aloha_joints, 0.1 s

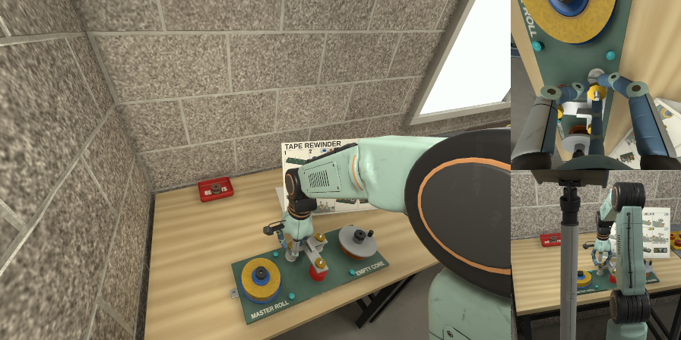R joints -9 13 108 -2 48 21, 421 66 68, -1 0 -100, 98 -20 -1, 25, tips 0 -18 146, 22 -1 146, -16 12 146. Torso joints 185. Base. Camera 64 205 619, 81 -5 -58, -6 -100 0
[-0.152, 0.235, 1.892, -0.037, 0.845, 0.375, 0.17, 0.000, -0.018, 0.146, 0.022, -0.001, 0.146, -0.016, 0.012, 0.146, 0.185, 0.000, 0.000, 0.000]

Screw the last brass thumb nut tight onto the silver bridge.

[-0.150, 0.233, 1.889, -0.039, 0.839, 0.850, 0.06, 0.000, -0.005, 0.139, -0.006, 0.007, 0.135, -0.001, -0.003, 0.136, 0.185, 0.000, 0.000, 0.000]
